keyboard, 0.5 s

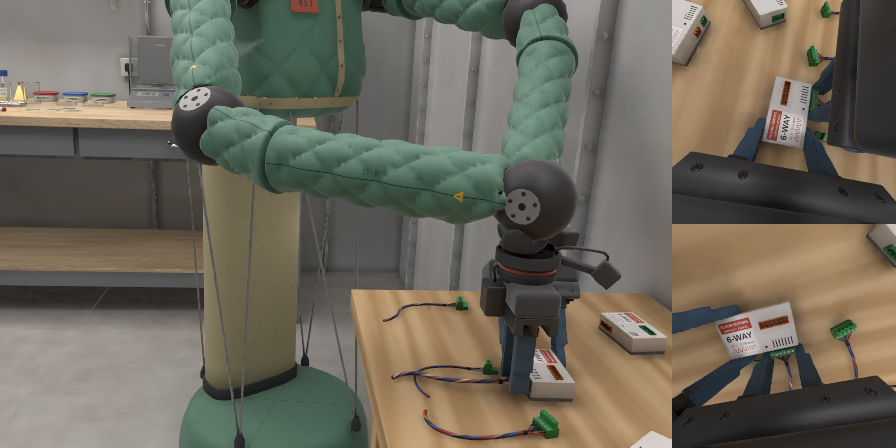R 221 367 694, 1 100 0, 0 0 -100, 30. L 259 371 745, 0 83 -55, -100 0 -1, 50. Camera 390, 1 27 96, 100 -4 0

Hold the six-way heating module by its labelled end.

R> d3 z15 L> a3 e1 z10
